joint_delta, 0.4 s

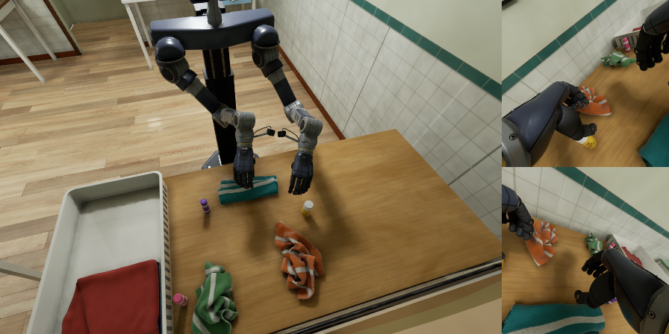R joints -52 49 33 81 -49 -77 37, 604 -1 982, 23 9 -97, 89 -42 17, 43, tips 15 18 124, 21 75 125, 4 76 125, -12 76 122, -28 78 109. L joints 23 52 -33 72 45 -66 -12, 672 146 982, 19 -20 -96, -88 41 -26, 43, tips 15 -18 125, 21 -76 126, 4 -76 125, -12 -77 122, -28 -78 109. Torso joints 584. Base. Camera 1078 -125 1733, -58 15 -80, 26 96 -1

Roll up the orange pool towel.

R501502500495499501502501t500499500i500500500m500500500r500500500l500500500 L500501501496502502497501t500500500i500500500m500500500l500500500 B507527484
